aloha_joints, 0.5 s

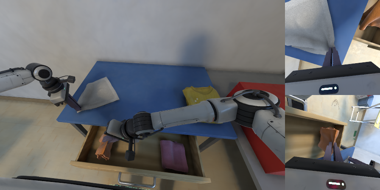R joints 72 8 -106 104 -124 37 -72, 307 189 804, 0 65 -76, 0 76 65, 8. L joints 75 70 -91 91 89 -70 -43, 461 406 808, 5 -11 -99, -90 -44 0, 5. Torso joints 352. Base. Head 6 49. Camera 148 8 1319, 66 7 -75, 10 -99 0
[1.304, 1.219, -1.581, 1.591, 1.560, -1.222, -0.751, 0.04, 1.260, 0.145, -1.858, 1.812, -2.160, 0.649, -1.264, 0.06, 0.352, 0.000, 0.000, 0.000, 0.101, 0.850]

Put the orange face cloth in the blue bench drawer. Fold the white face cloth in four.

[1.300, 1.204, -1.562, 1.447, 1.597, -1.266, -1.093, 0.05, 1.224, 0.117, -1.866, 1.752, -2.169, 0.602, -1.289, 0.03, 0.352, 0.000, 0.000, 0.000, 0.099, 0.850]
